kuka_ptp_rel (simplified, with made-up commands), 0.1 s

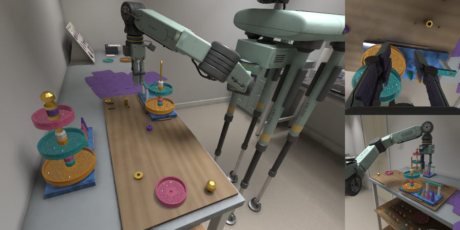R joints -36 113 74 93 65 104 108, 694 -126 171, -1 0 -100, 16 -99 0, 37. Torso joints 597. Base. Camera 836 596 450, -35 -77 -53, -93 37 7

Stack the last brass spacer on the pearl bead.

PTP_REL {A1 2.63, A2 -0.77, A3 2.39, A4 -1.83, A5 1.20, A6 -1.37, A7 -2.87}
